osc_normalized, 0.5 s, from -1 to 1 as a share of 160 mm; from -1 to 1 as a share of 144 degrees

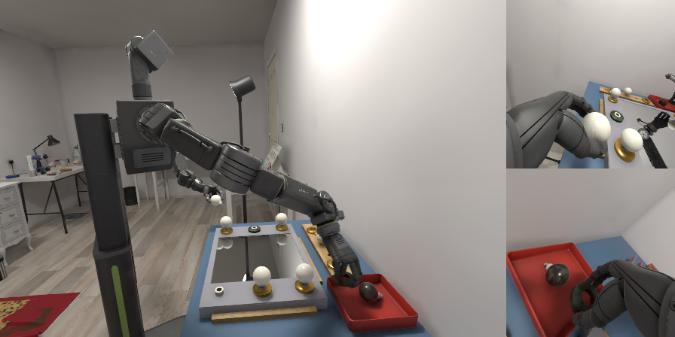R 440 -579 80, 3 1 -100, -11 -99 -1, 47, tips 12 8 105, 20 67 105, 5 68 105, -9 35 47, -18 35 43. L 314 50 146, -1 -82 -58, -100 1 0, 43, tips 13 -11 105, 21 -66 105, 5 -66 105, -8 -36 47, -18 -35 43. Base. Camera -45 -953 506, 48 85 -20, 87 -50 -4

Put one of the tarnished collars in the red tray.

[0.015, -0.006, -0.039, 0.000, 0.006, -0.001, 0.18, 0.000, 0.000, 0.000, 0.000, 0.000, 0.000, 0.000, 0.000, 0.000, 0.000, 0.000, 0.000, 0.000, 0.000, 0.000, 0.000, 0.000, 0.000, 0.000, 0.000, 0.000, 0.31, 0.000, 0.000, 0.000, 0.000, 0.000, 0.000, 0.000, 0.000, 0.000, 0.000, 0.000, 0.000, 0.000, 0.000, 0.000, 0.000, 0.000, 0.000]
